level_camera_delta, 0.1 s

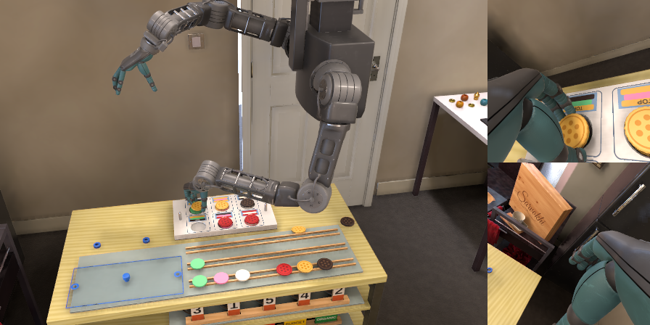R -355 607 1395, 0 100 0, -99 0 -16, 96, tips 15 -12 123, 21 106 124, 4 106 125, -13 107 122. L -175 1046 1349, 0 100 0, 62 -1 -78, 45, tips 15 -16 124, 24 -76 125, 6 -77 125, -10 -41 61. Base. Camera 1095, 0 54 84, 100 1 0

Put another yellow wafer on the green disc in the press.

R500500500500500500500 L492511506500500501485t500496500i500502499m500502499r500500501 B500500500
